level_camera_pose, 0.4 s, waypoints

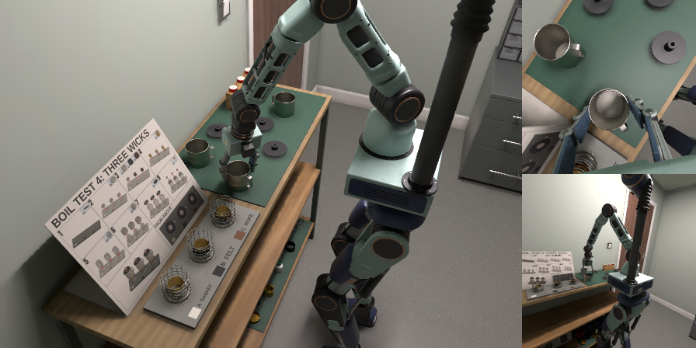R -65 938 1059, -10 97 22, 90 -1 43, 75. Base. Camera 1004, 0 67 74, 100 0 0
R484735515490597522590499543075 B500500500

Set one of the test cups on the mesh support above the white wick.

R484723514490597522590500543065
